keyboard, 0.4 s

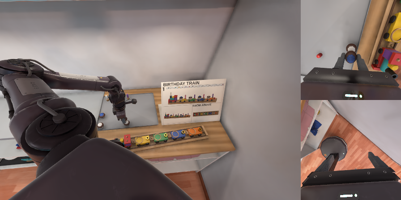R 410 448 -166, 0 100 0, 74 0 -67, 110. L -174 642 410, 0 100 0, 22 0 -97, 36. Base. Head 42 48. Camera 720, 0 74 67, 100 0 0

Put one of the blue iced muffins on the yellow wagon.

L> d78 f1 s72 q8 x2
